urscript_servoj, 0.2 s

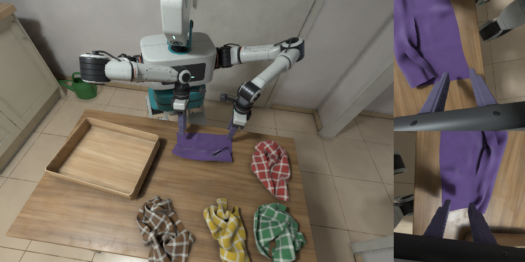R joints 127 17 -102 129 -79 77 42, 332 -46 58, 33 -6 -94, 86 -38 33, 39. L joints 127 43 -117 113 -62 77 -53, 392 166 57, -4 -8 -100, -91 41 0, 43. Torso joints 197. Base. Camera 870 -168 800, -56 20 -80, 26 96 6
servoj([2.2225, 0.2891, -1.7790, 2.2507, -1.3817, 1.3490, 0.7249]) # right
rq_move(177) # right
servoj([2.2132, 0.7555, -2.0368, 1.9795, -1.0741, 1.3507, -0.9289]) # left
rq_move(169) # left
set_torso([0.197])
set_base([0.000, 0.000, 0.0000])

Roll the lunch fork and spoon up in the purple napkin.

servoj([2.1639, 0.3588, -1.7582, 2.2095, -1.3109, 1.3287, 0.6245]) # right
servoj([2.2068, 0.7645, -2.0430, 1.9987, -1.0880, 1.3398, -0.9198]) # left
rq_move(175) # left
set_base([0.000, 0.000, 0.0002])
